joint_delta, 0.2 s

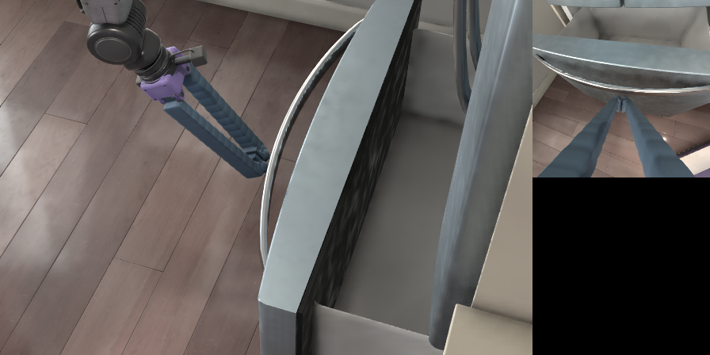R joints 40 59 112 -108 26 5, 479 -599 639, -7 -49 -87, -88 43 -18, 0. Torso joints 143. Camera -577 -310 1903, 61 -18 -77, -31 -95 -2

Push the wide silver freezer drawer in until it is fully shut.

R500498502500500501501
